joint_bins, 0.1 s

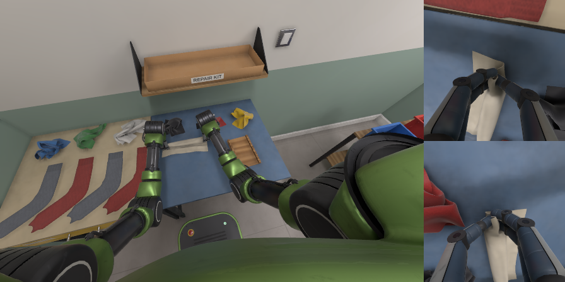R joints -15 18 84 -10 -71 -163, 601 -98 812, -13 0 -99, -99 4 13, 0, tips 0 -8 144, 12 2 146, -12 6 147. L joints -10 17 86 -8 -71 -166, 602 146 812, -13 0 -99, 99 8 -13, 0, tips 0 6 145, 12 -3 146, -12 -7 147. Torso joints 613. Base. Camera 102 -16 1604, 51 -12 -85, -23 -97 0

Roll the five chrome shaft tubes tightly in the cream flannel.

128 129 126 128 129 128 0 128 128 128 128 128 128 128 128 128 128 129 126 128 129 128 0 128 128 128 128 128 128 128 128 128 128 128 128 128
